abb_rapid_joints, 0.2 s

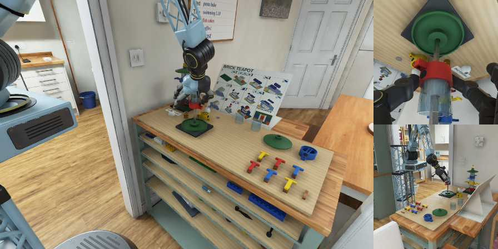R joints 40 34 0 118 72 33 139, 635 -296 163, 51 24 -82, -44 90 -1, 51, tips 0 -38 175, 30 95 176, 0 36 177, -30 95 176. Torso joints 634. Camera -103 -609 471, 79 38 -48, 44 -90 1
MoveAbsJ [39.8,34.4,-0.1,118.5,72.1,32.8,139.3], vmax, fine, tool0;
g_MoveTo 50.7;
Set_thumb [0.0,-38.3,175.1];
Set_index [30.3,94.5,176.0];
Set_middle [0.0,35.7,177.3];
Set_ring [-30.3,94.9,175.6];
Set_torso [634.4];

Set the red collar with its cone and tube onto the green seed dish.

MoveAbsJ [41.8,38.9,2.1,118.5,78.1,30.4,131.4], vmax, fine, tool0;
g_MoveTo 35.9;
Set_thumb [0.0,-12.3,167.1];
Set_index [30.3,95.2,176.1];
Set_middle [0.0,-3.6,163.2];
Set_ring [-30.3,95.0,175.5];
